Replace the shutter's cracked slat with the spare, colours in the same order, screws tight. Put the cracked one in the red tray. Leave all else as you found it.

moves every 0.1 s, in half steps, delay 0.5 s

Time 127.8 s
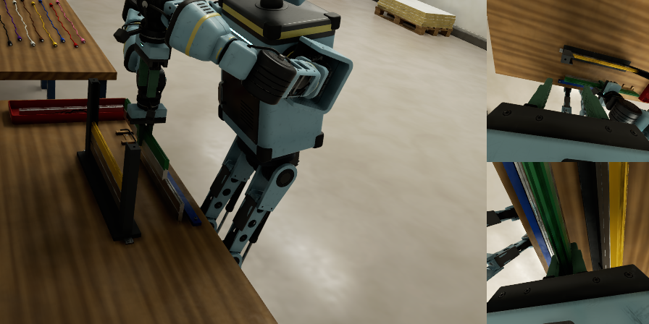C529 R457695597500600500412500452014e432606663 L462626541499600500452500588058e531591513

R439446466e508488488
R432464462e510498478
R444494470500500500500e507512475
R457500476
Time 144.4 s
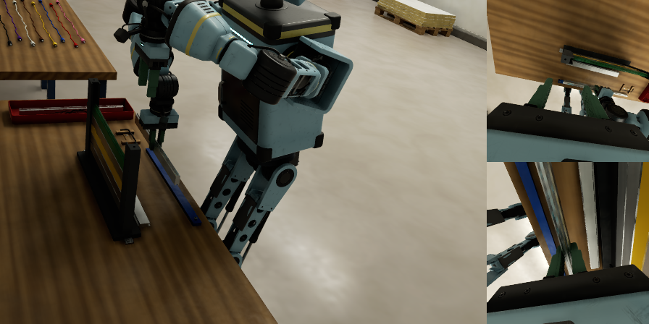C529 R465697601499600500412499452014e433608661 L462625541499600500452500588058e531591513

R446424470
R432436462500498500500
R421460457
R417482454500500500500
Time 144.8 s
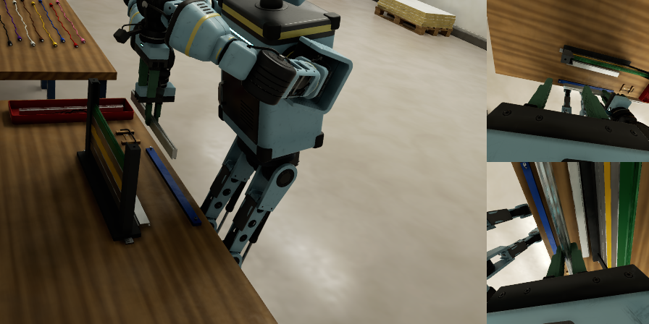C529 R460674598500600500412500452014e432595665 L462625541499600500452500588058e531591513

R432498462
R451504474
R477504487
R493502496
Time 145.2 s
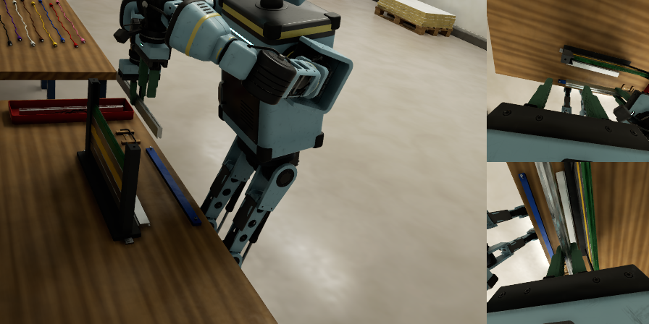C529 R446658591500600500413500451014e433589666 L461626541499600500452500588058e531591513

hold
hold
hold
hold
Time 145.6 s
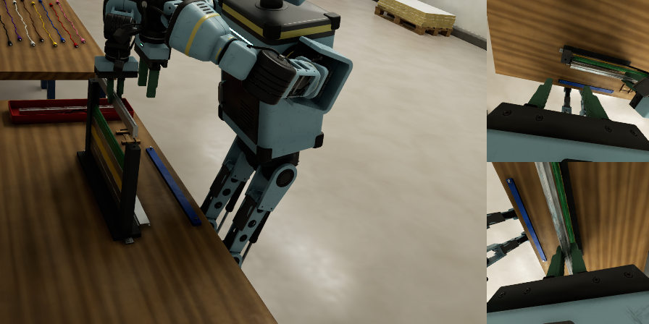C529 R434658584500600501413500451014e435592660 L461626541499600500452500588058e531591513

hold
R499508502
R499516502
R500520500
R500520500
R500520500
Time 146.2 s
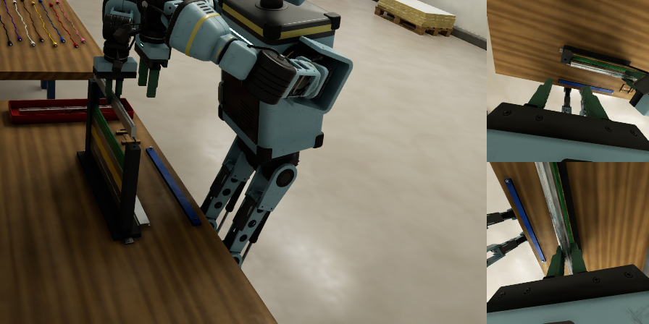C529 R433658583499600500413500451014e435593660 L461626541499600500452500588058e531591513

R500518500
hold
hold
hold
